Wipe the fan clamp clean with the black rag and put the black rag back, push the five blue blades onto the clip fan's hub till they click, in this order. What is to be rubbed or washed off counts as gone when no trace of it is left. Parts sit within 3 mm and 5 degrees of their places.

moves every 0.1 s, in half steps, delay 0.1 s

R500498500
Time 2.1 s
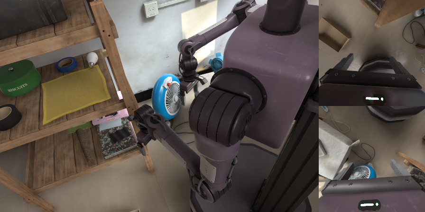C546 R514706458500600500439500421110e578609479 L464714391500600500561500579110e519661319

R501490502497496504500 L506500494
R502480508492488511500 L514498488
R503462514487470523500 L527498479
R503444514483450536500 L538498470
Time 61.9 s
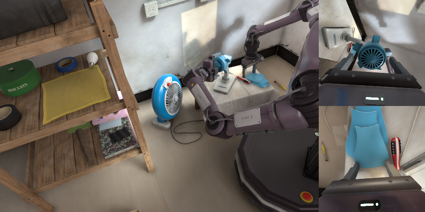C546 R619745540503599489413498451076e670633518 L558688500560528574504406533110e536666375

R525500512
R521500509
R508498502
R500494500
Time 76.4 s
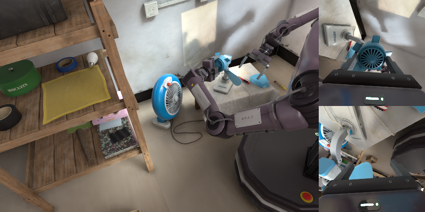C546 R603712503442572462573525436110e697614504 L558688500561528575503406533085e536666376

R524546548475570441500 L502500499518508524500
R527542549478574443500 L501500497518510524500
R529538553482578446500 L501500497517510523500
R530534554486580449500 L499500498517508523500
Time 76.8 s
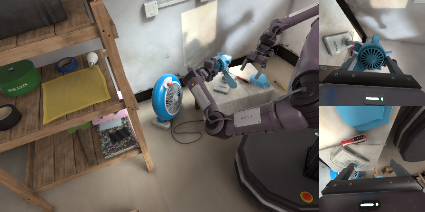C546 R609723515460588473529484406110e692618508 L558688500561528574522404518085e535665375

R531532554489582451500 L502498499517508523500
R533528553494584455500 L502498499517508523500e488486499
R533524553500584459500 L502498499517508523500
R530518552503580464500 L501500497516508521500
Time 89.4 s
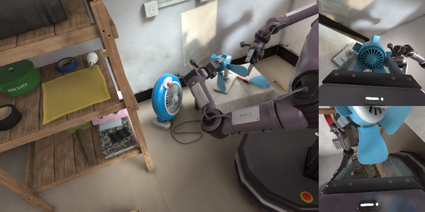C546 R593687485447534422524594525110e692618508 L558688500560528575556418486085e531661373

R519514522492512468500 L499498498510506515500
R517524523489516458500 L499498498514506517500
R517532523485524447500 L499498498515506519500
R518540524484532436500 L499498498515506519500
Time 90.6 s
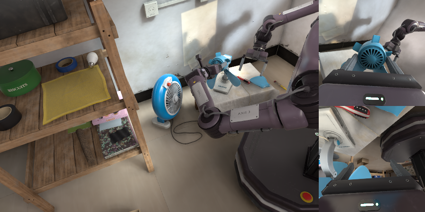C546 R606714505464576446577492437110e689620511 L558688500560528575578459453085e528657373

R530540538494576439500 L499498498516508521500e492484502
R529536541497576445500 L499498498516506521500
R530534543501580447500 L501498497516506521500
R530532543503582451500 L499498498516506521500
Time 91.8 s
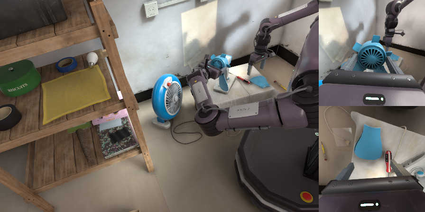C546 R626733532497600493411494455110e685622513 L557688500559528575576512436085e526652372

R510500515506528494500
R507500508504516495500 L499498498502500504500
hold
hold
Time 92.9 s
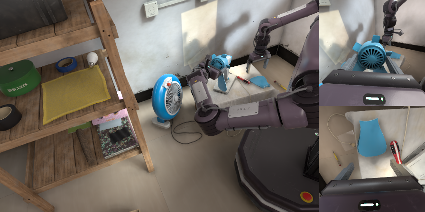C546 R628735534501600498404501472110e684623513 L557688500559528575574516435085e526652372

R501538468
R501530490
R501524497
R501520497
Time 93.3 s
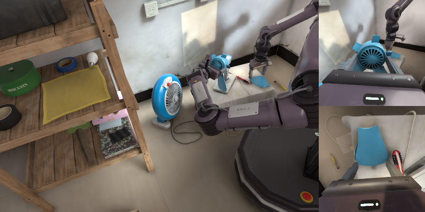C546 R628743530501600498405500470084e682626514 L557688500559528575574516435085e526652372

R500512500
R500506500
hold
R504500498 L499496498
R515500503
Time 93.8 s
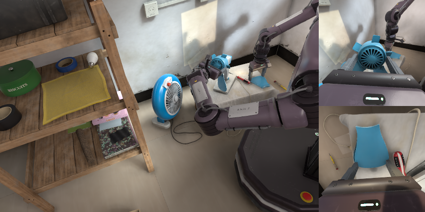C546 R628745530501600498405500470084e682626514 L557688500559528575574516435085e526652372

R524500507
R521500505
hold
R502494499
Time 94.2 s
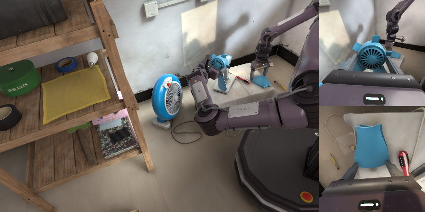C546 R632745531501600498404500470084e683625514 L557688500559528575574516435085e525652372

R500488500500500500526
hold
hold
hold
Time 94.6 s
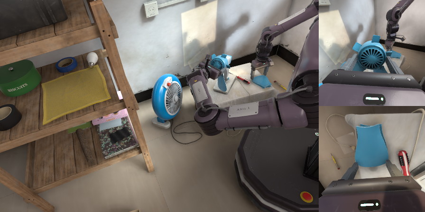C546 R632744531501600498404500470085e684624513 L557688500559529575574516435085e525652372

hold
hold
hold
R501500497
R498504496
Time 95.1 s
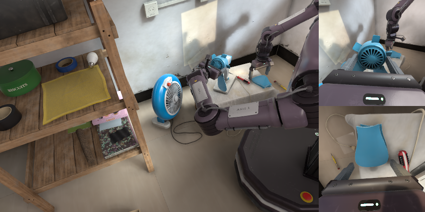C546 R632744531501600498404500470110e684624513 L557688500559529575574516435085e525652372

R498508496
R501508497
hold
hold
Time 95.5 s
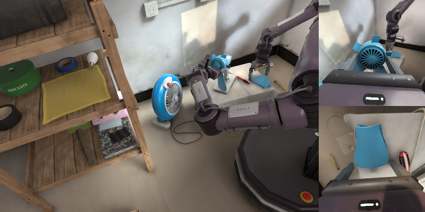C546 R632746530501600498404500470110e683625514 L557688500559529575574516435085e525652372

hold
R499498498500500500486
hold
hold
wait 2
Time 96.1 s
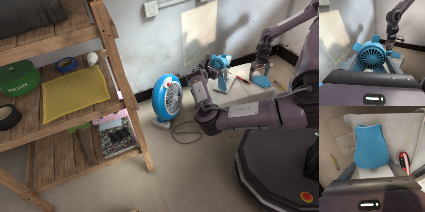C546 R631746530501600498404500470099e683625514 L557688500559529575574516435085e525652372

hold
R500498500500500500490
R500498500500500500490
R502498499501500502490
hold
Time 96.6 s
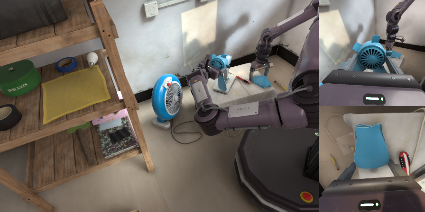C546 R631746530501600498404500470098e683625514 L557688500559529575574516435085e525652372

hold
R499498498
hold
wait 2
R500494500
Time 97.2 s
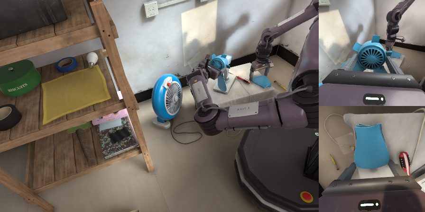C546 R632746530500600498405500470098e683625514 L557688500559529575574516435085e525652372

R500490500
R500484500
R501476497
R500470496500496500500
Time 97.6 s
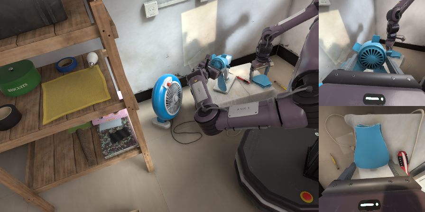C546 R631743530500600498404500470098e684624513 L557688500559529575574516435085e525652372

R497468495498492501500
R493466488495482503500
R490468481492472507500
R485472472490458510500
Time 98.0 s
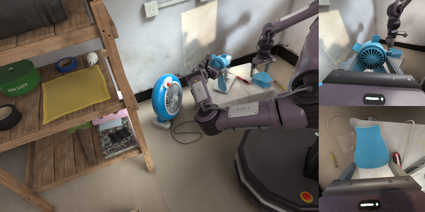C546 R630736528499600495408497461098e686622512 L557688500559529575574516435085e525652372

R480478463488446516500
R475480454486432521500
R470480448487422527500
R467478443489416533500
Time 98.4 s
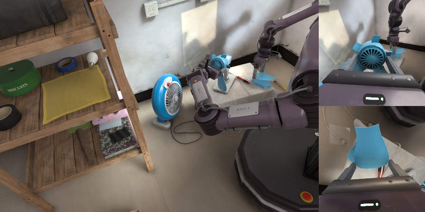C546 R624731518489598481443478421098e689619511 L557688500559529575574516435085e525652372

R466476441491412537500
R469474442493414542500
R468470445494416549500
R468464445498418551500
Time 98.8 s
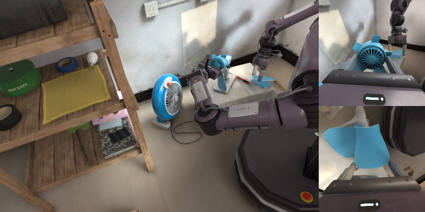C546 R617726506476590464513466407098e690617510 L557688500559529575574516435085e525652372

R469462446502418554500
R471462447505422559500
R471460447507426562500e509500495
R472454449508428566500
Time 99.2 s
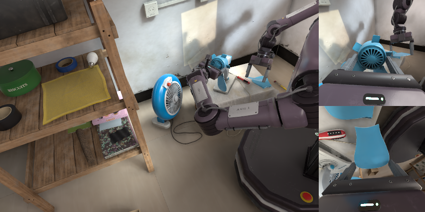C546 R611719495466580450568484429098e691616509 L557688500559529575574516435085e525652372

R472452453510432569500
R475452454514436572500
R476448456516440576500
R478446460517444577500
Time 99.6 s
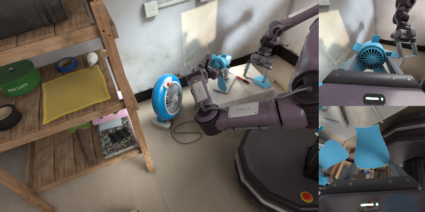C546 R604707484455562435588541478098e693614507 L557688500559529575574516435085e525652372

R479446461518448579500
R481448465520456575500
R482452471519464569500
R484458479515472558500
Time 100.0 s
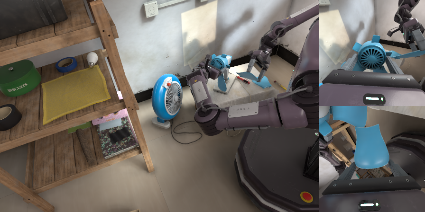C546 R600695477449544426553584514098e694613506 L557688500559529575574516435085e525652372

R483466486512480548500
R485476494508486536500
R486482499506490524500
R486490503505496513500
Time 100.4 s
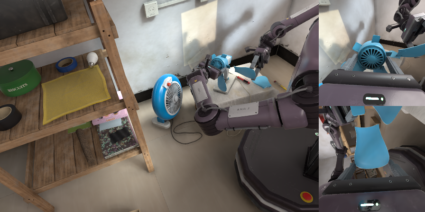C546 R596690475447535423525594525098e693613507 L557688500559529575574516435085e525652372

R488496507
R490498507
R491498505500500500500
R495498503
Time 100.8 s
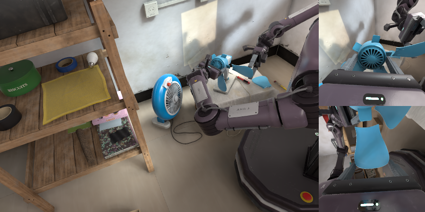C546 R594689477447534423522594526098e692615508 L557688500559529575574516435085e525652372

R498498501
hold
hold
R498498501498500501500
R496498502
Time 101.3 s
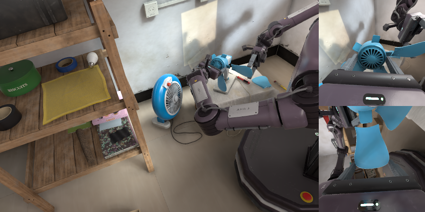C546 R593689477447534423522594526098e692615508 L557688500559529575574516435085e525652372

R496498502
R494498501
R493498504
R495498503
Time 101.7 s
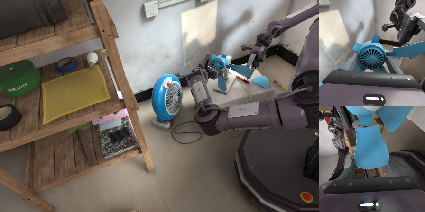C546 R592689478446533422522594525098e691616509 L557688500559529575574516435085e525652372

R496498502
hold
hold
hold
R495498503
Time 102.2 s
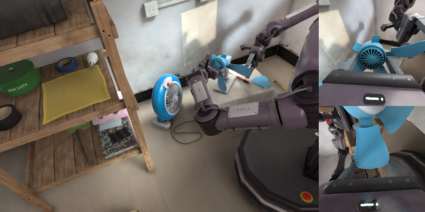C546 R591689479446533422522594525098e691616509 L557688500559529575574516435085e525652372

R488498507 L501498497
R486500508 L504498495
R489500508 L509498495
R492500511 L512498493
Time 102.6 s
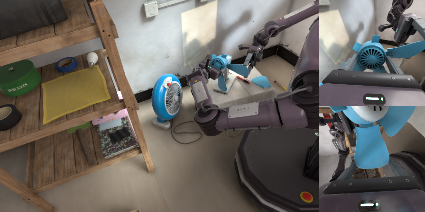C546 R589689480447533422522594525098e689618510 L557688500558529576575517436085e525652371

R491500512 L520498491
R491500512 L524500489
R490498515 L528500489
hold
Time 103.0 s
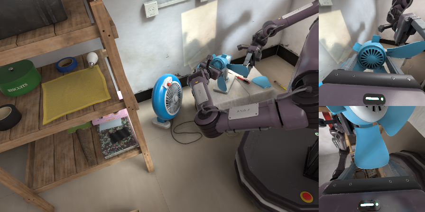C546 R589690481449533421522594525099e688619511 L558688500556529577576518438085e525653370

hold
R490496503 L517498493
R494494497 L507498496
R496494493 L500498500
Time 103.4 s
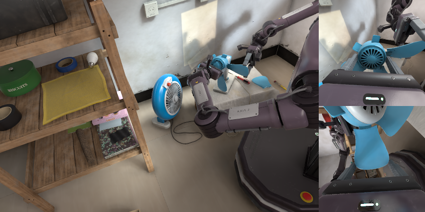C546 R589690481448533421524594524098e688619511 L558688500557529577576518437085e525653370

R500494491 L496496502
L496496500
hold
R503496494506496506500
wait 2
